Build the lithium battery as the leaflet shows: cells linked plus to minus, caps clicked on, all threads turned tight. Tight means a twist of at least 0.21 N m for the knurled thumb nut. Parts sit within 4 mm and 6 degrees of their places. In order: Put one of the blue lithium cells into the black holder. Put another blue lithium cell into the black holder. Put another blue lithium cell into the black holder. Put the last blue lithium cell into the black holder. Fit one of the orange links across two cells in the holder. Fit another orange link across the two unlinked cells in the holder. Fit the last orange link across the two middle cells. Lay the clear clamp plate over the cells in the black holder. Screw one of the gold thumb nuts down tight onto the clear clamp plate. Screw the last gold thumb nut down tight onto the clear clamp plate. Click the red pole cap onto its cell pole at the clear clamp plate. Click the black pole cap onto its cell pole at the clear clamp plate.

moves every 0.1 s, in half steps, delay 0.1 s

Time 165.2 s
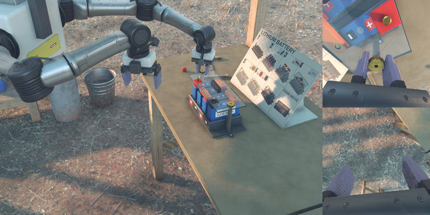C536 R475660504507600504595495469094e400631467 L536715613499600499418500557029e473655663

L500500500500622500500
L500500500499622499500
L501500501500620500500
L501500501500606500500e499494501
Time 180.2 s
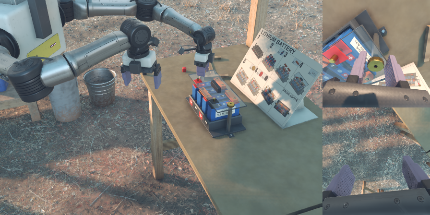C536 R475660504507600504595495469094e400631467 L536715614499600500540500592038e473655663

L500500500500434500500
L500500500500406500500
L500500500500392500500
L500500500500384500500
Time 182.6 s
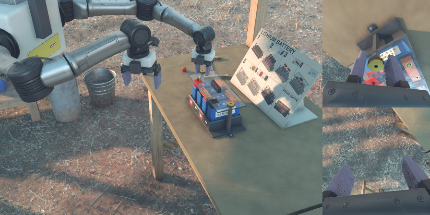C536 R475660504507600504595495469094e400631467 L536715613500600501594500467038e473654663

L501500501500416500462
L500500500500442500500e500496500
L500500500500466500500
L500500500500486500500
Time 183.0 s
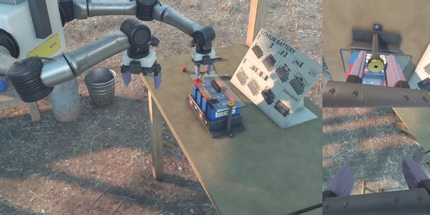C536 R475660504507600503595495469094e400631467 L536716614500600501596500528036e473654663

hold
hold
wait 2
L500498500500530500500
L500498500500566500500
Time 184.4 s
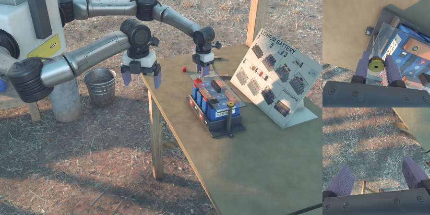C536 R475659504507600504595495469094e400630467 L536716613501600500531500405028e473654663

L500498500500620500500
L500498500500618500500
L500498500500618500500
L500498500500620500500
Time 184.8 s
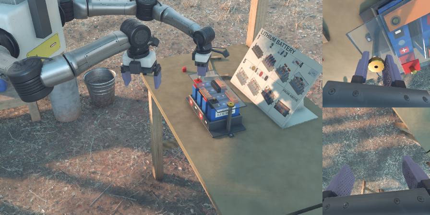C536 R475660504507600504595495469094e400631467 L536716613500600500457500410028e473654663

L499498501500620500500
L499498501500620500500
L501498501500618500500
L501500501500616500500
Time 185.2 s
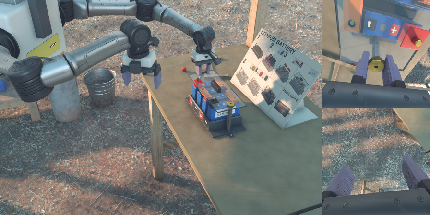C536 R475659504507600503595495469094e400631467 L536716613500600499401499486028e473655663

L501500501500602500500
L501500501500582500500
L501500501499548499500
L500500500
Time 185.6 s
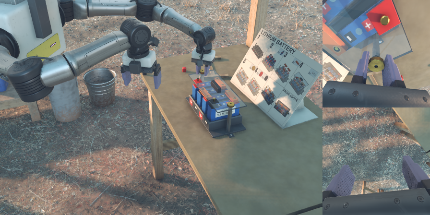C536 R475660504507600504595495469094e400631467 L536716614499600500412499547027e473655663

L500500500500502500500
hold
hold
L500500500500524500500
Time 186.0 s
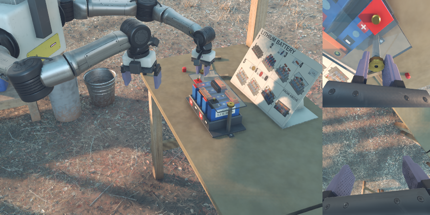C536 R475660504507600504595495469094e400631467 L536716614499600499416500554027e473655663

L500500500500548500500
L500500500500558500500
L500500500500554500500
L500500500500536500500
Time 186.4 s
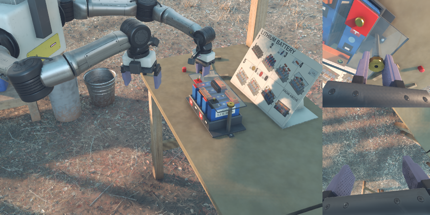C536 R475660504507600504595495469094e400631467 L536716613499600500440500580027e473655663

hold
hold
hold
L500500500500520500500
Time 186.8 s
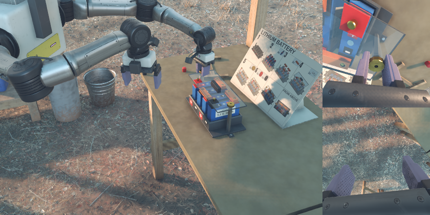C536 R475660504507600504595495469094e400631467 L536716613499600500444500583027e473655663

L500500500500538500500
L500500500501544499500
L500500500501542499500
L499500501500528500500
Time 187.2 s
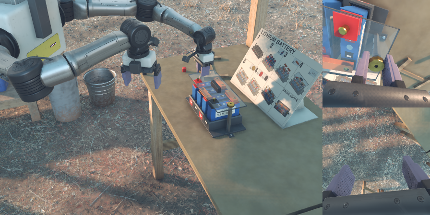C536 R475660504507600504595495469094e400631467 L536716613500600500467500595028e473655663

hold
L500498500500504500500
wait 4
L499498501
hold
hold
L499498501500502500511
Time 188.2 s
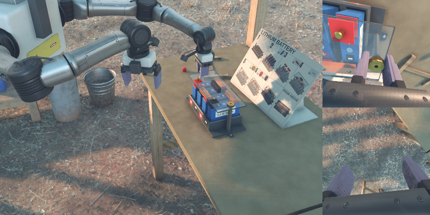C536 R475659504507600503595495469094e400631467 L536716613500600500472500596028e473655663

hold
hold
hold
L500496500
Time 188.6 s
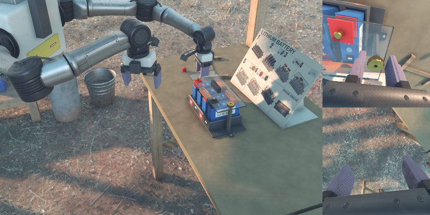C536 R475660504507600504595495469094e400631467 L536716614499600500472500596039e473655664

L501484499
L500466500
L500448500e501468507
L500438500
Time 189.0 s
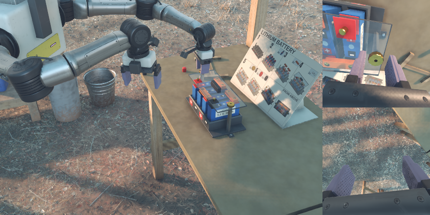C536 R475660504507600504595495469094e400631467 L536709614500600500472500596039e473652665

L500446500
L500462500
L500482500
hold
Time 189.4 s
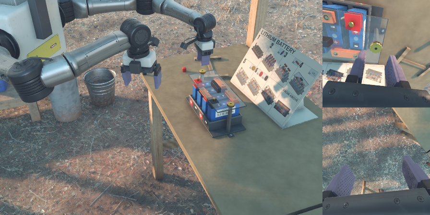C536 R475659504507600503595495469094e400631467 L536701614500600500472500596039e473648665

hold
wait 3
L500502500
hold
L500502500
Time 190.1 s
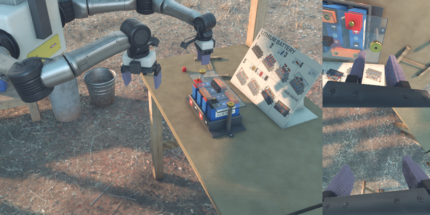C536 R475660504507600504595495469094e400631467 L536701614499600500472500596039e473647665

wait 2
B501499500
B505494496
B513484489
B523473482
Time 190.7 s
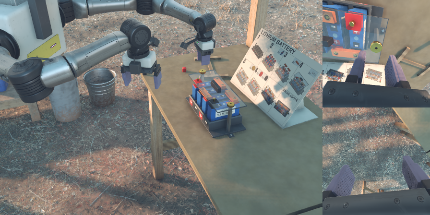C536 R475660502507600504595495468094e399631463 L536701611499600500473499596039e475647660

B531464476
B537457472
B541455470
B542457470
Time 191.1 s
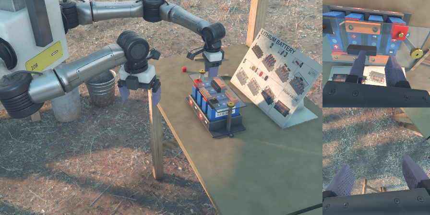C536 R474660472507600503592495461094e396631438 L544701577499600500480500598039e487647629

B540460471
B535467475
B527475481
B517485488
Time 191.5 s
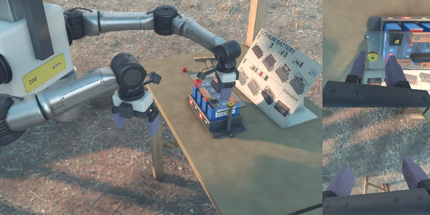C536 R473659441507600502589495454094e392631416 L551701539499600500488500599039e498647599

hold
hold
hold
hold
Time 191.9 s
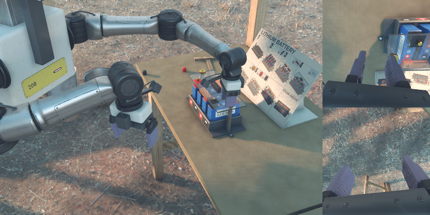C536 R473660437507600503588495453094e392631414 L552701535500600500489499599039e499647596

hold
hold
hold
hold
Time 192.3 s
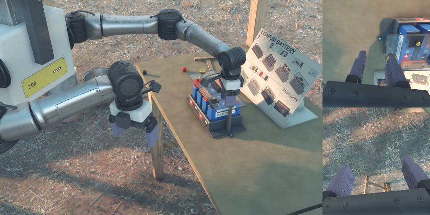C536 R473659437507600502588495453094e392631414 L552701534500600500490500599039e499647596

hold
L503502506500484500503
L505504512500466500500
L509506519500444500500
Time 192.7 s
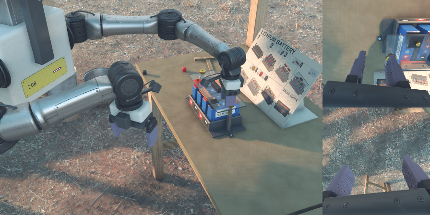C536 R473659436507600502588495453094e392631414 L552701534500600500485500599039e499647596

L512506522500430500500
L511508525500420500500
L511508525500418500500
L513508526500418500500
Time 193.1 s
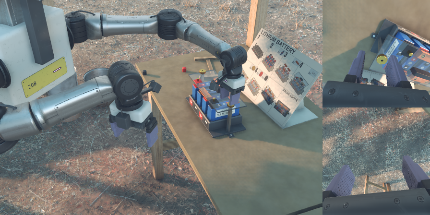C536 R473660436507600502588495453094e392631414 L554702539500600500441500581042e499648598

L513508526500416500500
L511508525500420500500
L510508523500426500500
L508506517500442500500
